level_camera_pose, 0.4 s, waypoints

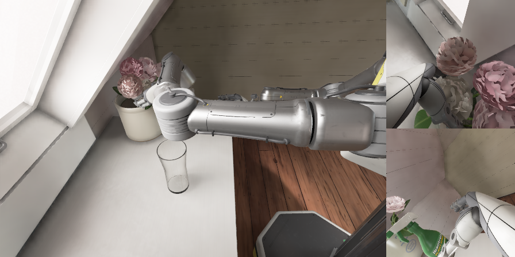R 110 622 939, -97 23 3, 3 0 100, 104, tips 9 -10 133, 25 112 135, 6 113 135, -11 113 131. L -251 458 825, -53 36 77, 69 -35 63, 97, tips 9 7 133, 25 -106 136, 6 -107 135, -11 -103 131. Camera 755, -4 64 77, 100 7 0
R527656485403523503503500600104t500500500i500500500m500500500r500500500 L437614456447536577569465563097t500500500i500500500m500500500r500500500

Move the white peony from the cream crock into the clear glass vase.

R527656485403522504503498600104 L438612457438536570560464571084t499491503i499509501m500507500r500505500
